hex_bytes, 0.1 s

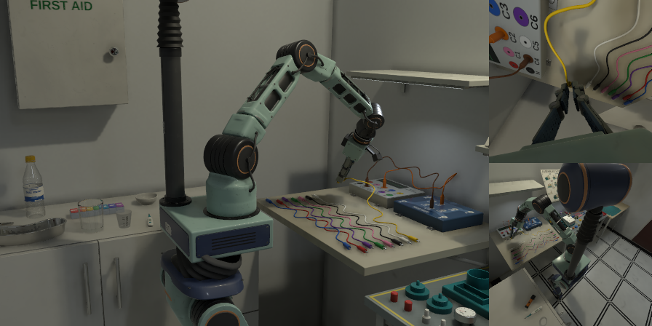R 347 462 1769, -22 83 51, -56 32 -77, 10. Base. Camera 555, 0 23 97, 100 0 0

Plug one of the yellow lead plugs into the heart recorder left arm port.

87A7EF75E7B98FD6ACFFF800800800
